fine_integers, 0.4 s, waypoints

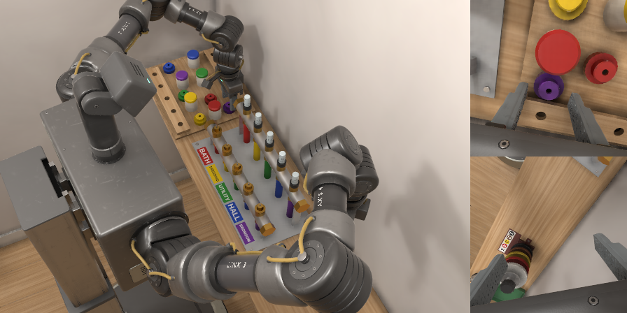R 405 -335 387, 0 0 -100, 76 65 0, 110. L 523 352 52, 0 0 -100, 8 100 0, 52. Base. Camera -54 -722 1422, 28 51 -81, 87 -50 -1
40526,-33501,38709,-13204,-28497,40,11000,52300,35175,5172,-1260,-31368,41,5183,0,0,0

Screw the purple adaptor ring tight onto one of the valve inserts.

40523,-33491,38670,-13203,-28495,38,11000,52327,35179,2332,-1432,-31391,29,5183,2,0,-2
